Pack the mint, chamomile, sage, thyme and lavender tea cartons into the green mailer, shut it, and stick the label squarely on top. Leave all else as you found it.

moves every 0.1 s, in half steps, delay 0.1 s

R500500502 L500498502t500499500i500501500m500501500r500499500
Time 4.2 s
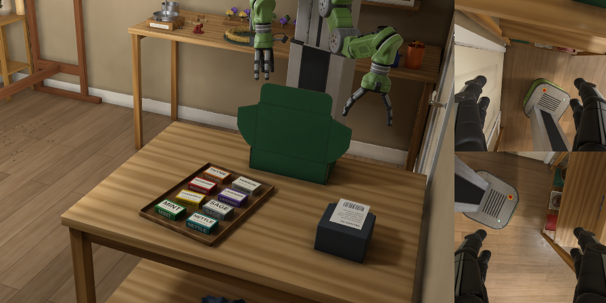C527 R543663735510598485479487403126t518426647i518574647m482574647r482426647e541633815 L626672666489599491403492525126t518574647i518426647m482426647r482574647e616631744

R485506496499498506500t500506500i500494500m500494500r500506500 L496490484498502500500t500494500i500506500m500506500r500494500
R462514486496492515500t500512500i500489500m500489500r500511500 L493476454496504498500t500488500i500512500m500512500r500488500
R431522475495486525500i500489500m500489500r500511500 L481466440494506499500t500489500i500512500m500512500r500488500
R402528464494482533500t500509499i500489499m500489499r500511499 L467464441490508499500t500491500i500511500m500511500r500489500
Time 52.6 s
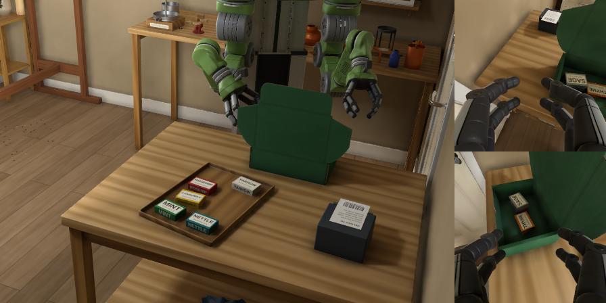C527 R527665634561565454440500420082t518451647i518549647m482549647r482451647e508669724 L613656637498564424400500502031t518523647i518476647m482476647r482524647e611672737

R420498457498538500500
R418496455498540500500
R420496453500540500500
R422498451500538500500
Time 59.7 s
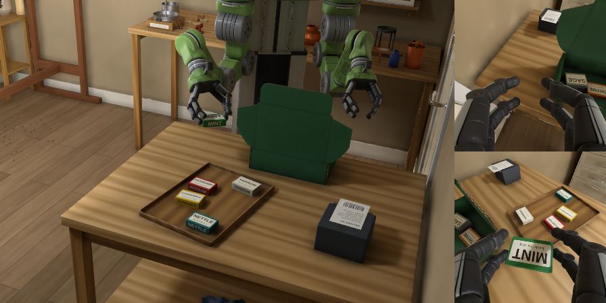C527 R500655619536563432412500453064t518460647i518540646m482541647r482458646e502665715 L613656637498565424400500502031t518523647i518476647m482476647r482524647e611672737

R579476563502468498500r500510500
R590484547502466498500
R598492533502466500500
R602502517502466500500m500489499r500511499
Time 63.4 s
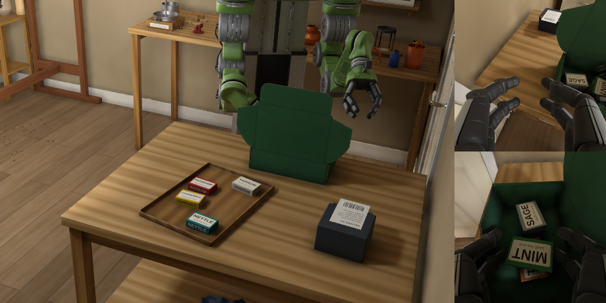C527 R557683620571564471463500407083t518450647i518549647m482543647r482457647e512677708 L613656637498565424400500502031t518523647i518476647m482476647r482524647e611672737

Rm500505500r500495500
Rm500506500r500495500
hold
Rr500497500
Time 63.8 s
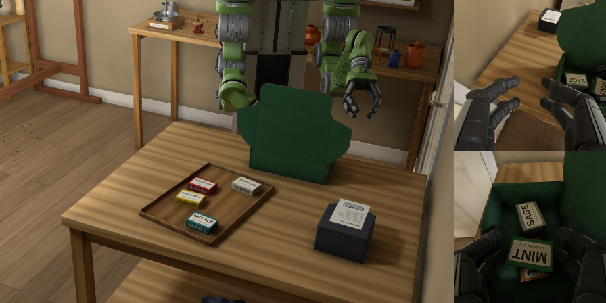C527 R557683620571564471463500407083t518450647i518549647m482547647r482453647e512677708 L613656637498565424400500502031t518523647i518476647m482476647r482524647e611672737

hold
hold
R496478504
R488442506
R478418512500502500500t500506500i500494500m500494500r500504500
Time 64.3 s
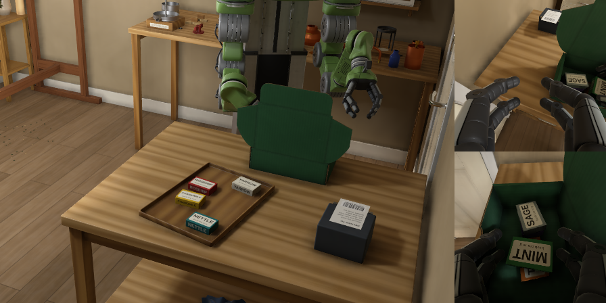C527 R557682621571564471463500407083t518450647i518549647m482550647r482450647e512677707 L613656637498565424400500502031t518523647i518476647m482476647r482524647e611672737

R472414520500506500500t500512500i500489500m500489500r500510500
R460418532500512500500i500489500m500489500r500511500
R446426547500520500500i500495500m500495500r500504500e488484526
R433434553500528500500i500497500m500497500r500505500
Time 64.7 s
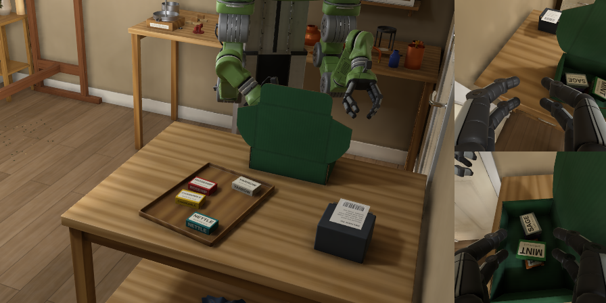C527 R550664624570564468458500409065t518460647i518541647m482541647r482457647e510669707 L613656637498565424400500502031t518523647i518476647m482476647r482524647e611672737

R427442549502530500500t500503499i500495499m500495499r500505499
R420454535502530500500t500500499i500499500m500498500r500502500
R410470519502530502500r500501500
R402486501500532502500t500499501
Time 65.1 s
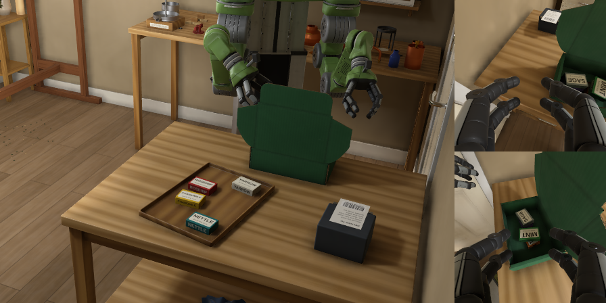C527 R534652634561564453439500421057t518463646i518537646m482537646r482462647e507667716 L613656637498564424400500502031t518523647i518476647m482476647r482524647e611672737

R398498485500532500500m500501500
R402510469500532500500
R412518453500532500500
R425524437500532500500
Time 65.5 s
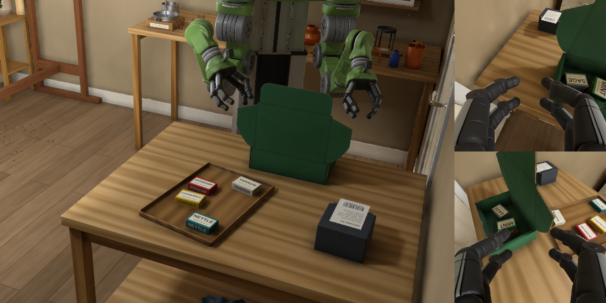C527 R513651631549564441423500437060t518462647i518538647m482538646r482462647e503667716 L613656637498565424400500502031t518523647i518476647m482476647r482524647e611672737

R433530425500532502500
R443534417500532502500t500494499i500505500m500505500r500495499
R455532414498534502500t500489499i500511500m500511500r500489499
R467530410498534502500t500488500i500512500m500512500r500488500
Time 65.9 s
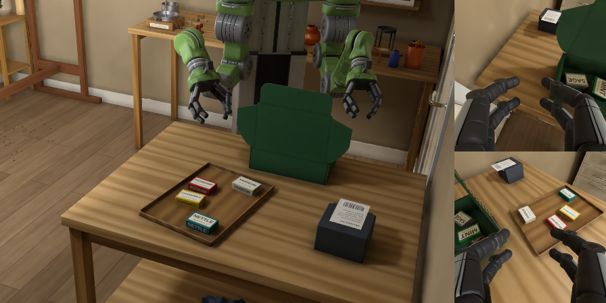C527 R497657615534565432410501456061t518461647i518539647m482539646r482461647e499669709 L613656637498565424400500502031t518523647i518476647m482476647r482524647e611672737

R477528406498534502500t500492500r500491500
R483526402498536502500
R487526400498536502500
R489526400498536502500
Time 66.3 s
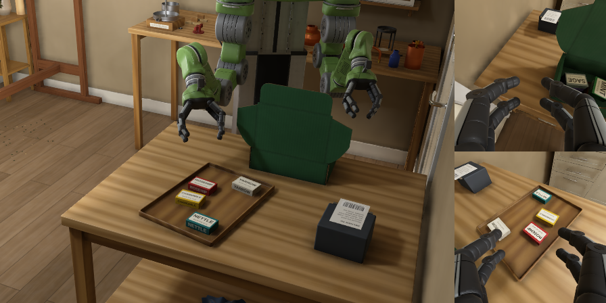C527 R490664591513565425401501483085t518450647i518550647m482550646r482450647e500669696 L613656637498564424400500502031t518523647i518476647m482476647r482524647e611672737

R489526402498536502500
R489526402496534502500
R489526402496534502500
R493520424498526502500
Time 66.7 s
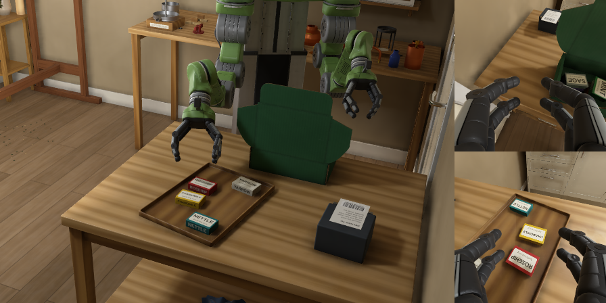C527 R487669572496565424400500505085t518449647i518551647m482550646r482449646e502666686 L613656637498564424400500502031t518523647i518476647m482476647r482524647e611672737

R498508464498514502500
hold
hold
hold
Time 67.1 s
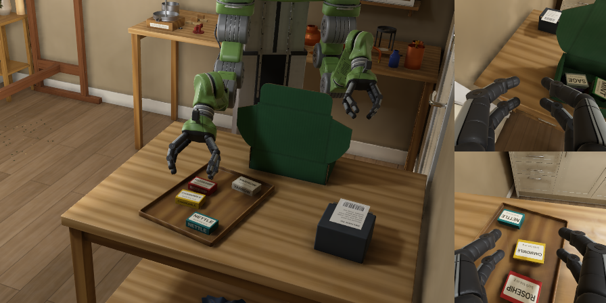C527 R485672562486565425402500518085t518449647i518551647m482550646r482449646e504663679 L613656637498564424400500502031t518523647i518476647m482476647r482524647e611672737

hold
hold
hold
hold
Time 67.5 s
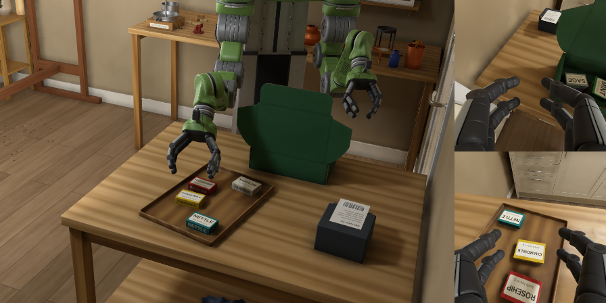C527 R485672562486564425402500518085t518449647i518551647m482550646r482449646e504663679 L613656637498565424400500502031t518523647i518476647m482476647r482524647e611672737

hold
R498532486
R496562470
R496564476
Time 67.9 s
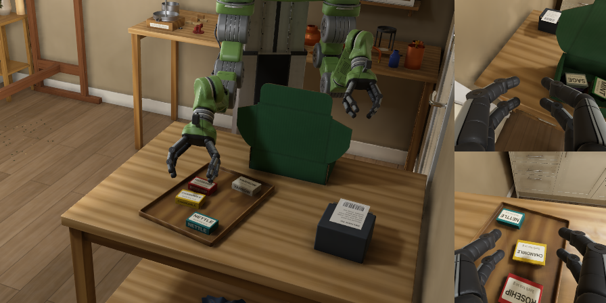C527 R485679559486564425402500518085t518449647i518551647m482550646r482449646e503664678 L613656637498564424400500502031t518523647i518476647m482476647r482524647e611672737

R498546488
R500534498
R502526504
R502516504
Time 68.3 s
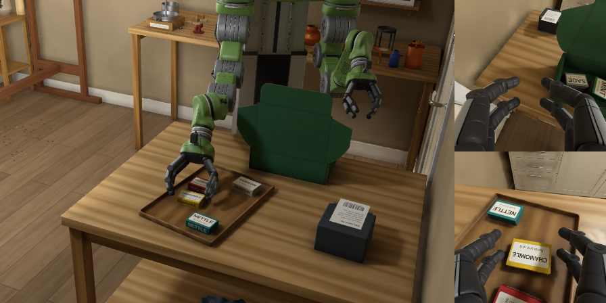C527 R484687557486564425402500518085t518449647i518551647m482550646r482449646e503666678 L613656637498565424400500502031t518523647i518476647m482476647r482524647e611672737

hold
hold
R500498502t500505500i500497500m500497500r500503500
Rt500507500i500492500m500491500r500509500
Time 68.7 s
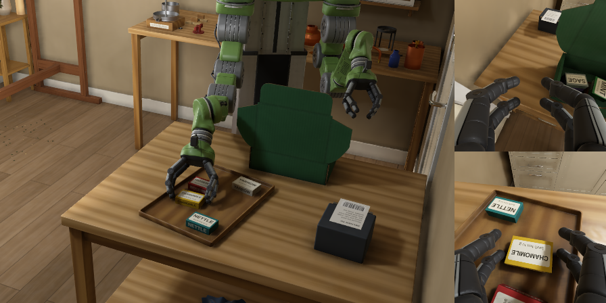C527 R484688557486564425402500518085t518449647i518551647m482550646r482449646e504667678 L613656637498565424400500502031t518523647i518476647m482476647r482524647e611672737

Ri500489500m500490500r500511500
Rt500503500i500495500m500495500r500505500
Ri500495500m500496500r500504500
Rm500499500r500500501
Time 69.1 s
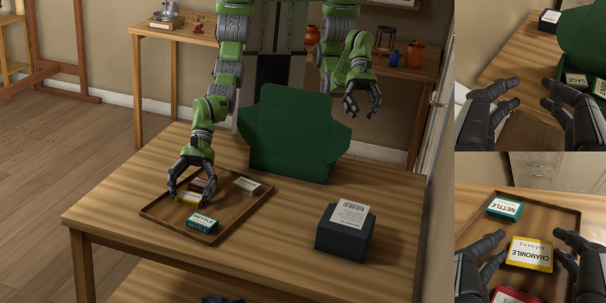C527 R484688557486564425402500518069t518456647i518541647m482543646r482457646e503667679 L613656637498565424400500502031t518523647i518476647m482476647r482524647e611672737

Rt500503500i500498500r500501500
Rt500502500i500497500m500496500r500504500
Rt500506500i500492499m500490499r500510499
Rt500508499i500487498m500485498r500515498
R502492502t500508499i500488498r500515498
R502462502t500499500i500506501m500498500r500502500
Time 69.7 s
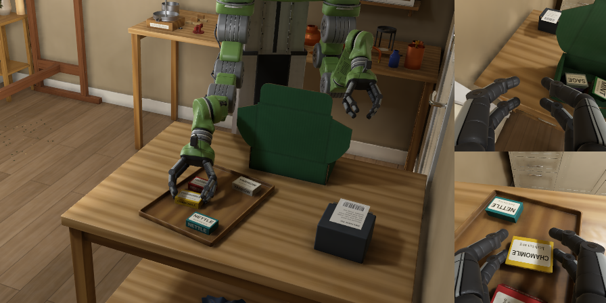C527 R484688557486564425402500518056t518462646i518534646m482541646r482459647e503667679 L613656637498565424400500502031t518523647i518476647m482476647r482524647e611672737

R502432506500498500500
R504428524500494500500m500497501
R506442548500486498500r500503500
R509462578500476498500r500504500
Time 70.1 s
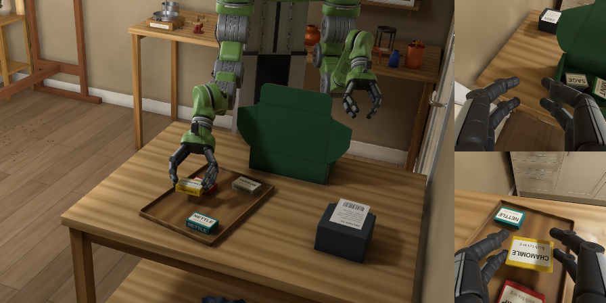C527 R485676560489564424401500514062t518461646i518539647m482542647r482458647e503664680 L613656636498565424400500502031t518523647i518476647m482476647r482524647e611672737

R513474600500470500500m500495500
R517480610500468500500r500505500
R517480610502466500500m500494499
R517482610502464500500r500506500
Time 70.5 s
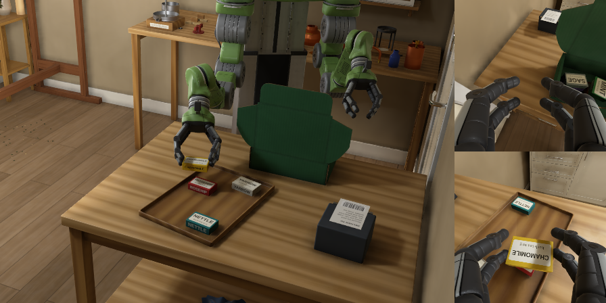C527 R488671578503563423400500496063t518461646i518539647m482542647r482458647e501669692 L613656637498565424400500502031t518523647i518476647m482476647r482524647e611672737

R519482610502464500500m500494499e491516562
R521482608502466500500m500494499e495512556
R525480606502466498500m500493499r500507500e499506552
R537478602502466498500
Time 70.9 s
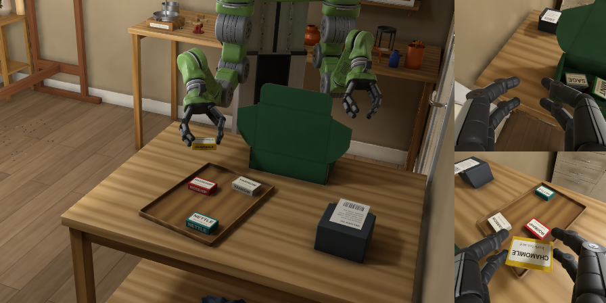C527 R493667602522564426404499471063t518461646i518539647m482542647r482458647e500673706 L613656637498565424400500502031t518523647i518476647m482476647r482524647e611673737

R549478597502466500500r500508500
R559474587502466500500m500493500r500508499e510496534
R569472579502466498500m500492500r500509499e508500518
R577470565502466498500
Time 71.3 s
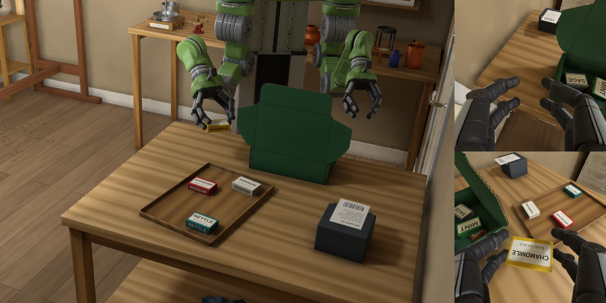C527 R503661623539564433414499449063t518461646i518539647m482541646r482458647e502673716 L613656637498565424400500502031t518523647i518476647m482476647r482524647e611672737

R586468549502466500500r500509499
R596468535502468500500m500491499
R600470521502468498500m500490499
R600480505502470498500r500509499
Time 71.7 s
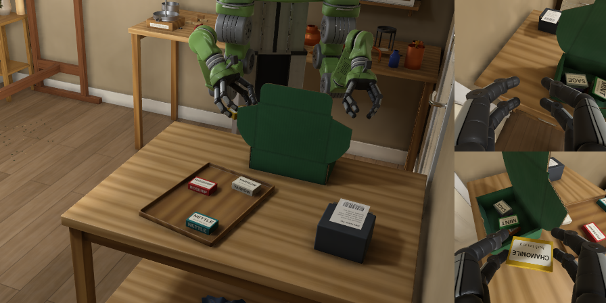C527 R521655634553564444428499430063t518461646i518539647m482542647r482459647e505670719 L613656637498564424400500502031t518523647i518476647m482476647r482524647e611673736

R596492491502474500500
R590508475500478500500m500489499r500510499
R586522465500482498500
R584530457500484498500
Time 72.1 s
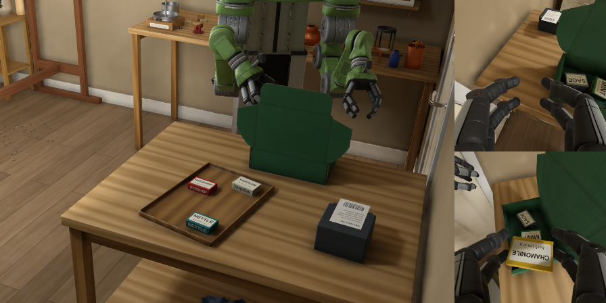C527 R542653632563565457443500418063t518461646i518539647m482542647r482459647e509667713 L613656637498565424400500502031t518523647i518476647m482476647r482524647e611673736

R582534455498484498500m500488499
R580534453498484498500
R580536453498484500500r500511499
R582536453498486500500m500487498
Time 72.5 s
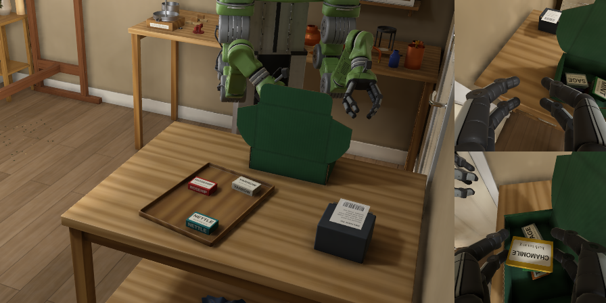C527 R561660622568564465454500411063t518461646i518539647m482541647r482459647e514669703 L613656637498565424400500502031t518523647i518476647m482476647r482524647e611673736

R576532455500486498500
R546520472
R514506490498498500500
R500500502m500487498r500512499
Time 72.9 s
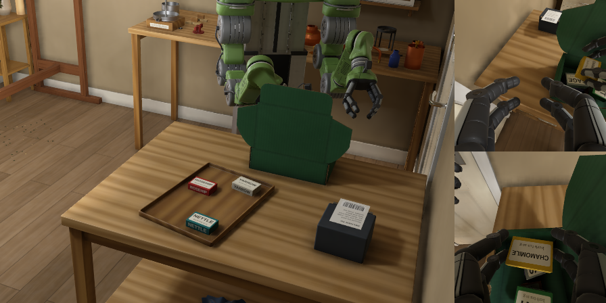C527 R576667613571565472463501407063t518461646i518539647m482541647r482459647e520668695 L613656636498565424400500502031t518523647i518476647m482476647r482524647e611673736

hold
hold
Rm500487499r500513499
hold
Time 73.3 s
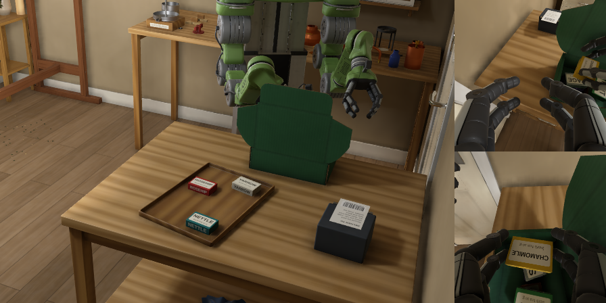C527 R576667613571564472463500407063t518461646i518539647m482541646r482459647e520668695 L613656637498564424400500502031t518523647i518476647m482476647r482524647e611673736

Rm500486499r500513498
R500498502r500514498
R500500502
R500526502 L496504496502506500500
R498556502m500485498 L494508486506514498500
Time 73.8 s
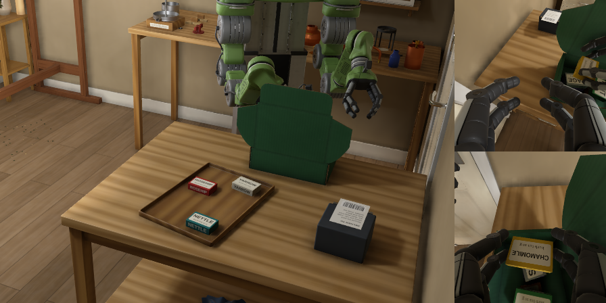C527 R576667613571564472463500407063t518461646i518539647m482541647r482459647e520668695 L613656637498564424400500502031t518523647i518476647m482476647r482524647e611673736

R498558502r500514498 L492510476508522498500
R500538500t500497500i500503500m500487498r500512499 L490508468508528496500
R500520502t500492500i500508500m500493499r500506500 L492504466508532496500
Rt500490500i500510500m500497500r500502500 L496496468506534496500
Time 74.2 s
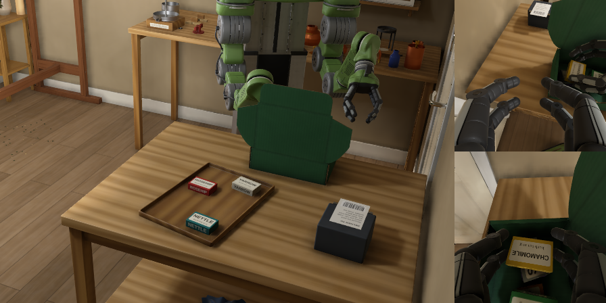C527 R576678613571564472463500407063t518460646i518540647m482541647r482459646e519673698 L611659631488569428402501517031t518523647i518476647m482476647r482524647e612670731

Rm500499500r500500501 L500488470504534494500
R500494502m500501500r500499500 L504482470502534494500
R490466506m500502500r500498500 L508476470500534494500
R482430510t500504500i500498500m500497500r500502499 L510472472498534494500
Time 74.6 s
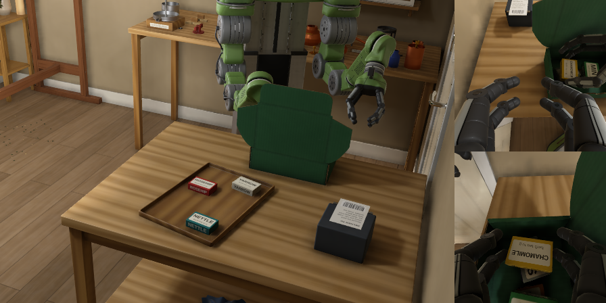C527 R576678613571564472463500407083t518451646i518549647m482542647r482457647e519673698 L611656623472573437411504545031t518523647i518476647m482476647r482524647e617661718

R484412516496500504500t500509500i500492500m500499500r500501500 L514466476496534492500
R492410520494500510500t500513500i500488500m500499500r500499500 L516460480496534492500
R500410522492498514500t500512500i500488500m500501500 L520454482494534494500
R504412522490498516500t500512500i500488500r500499500 L524452482492532494500
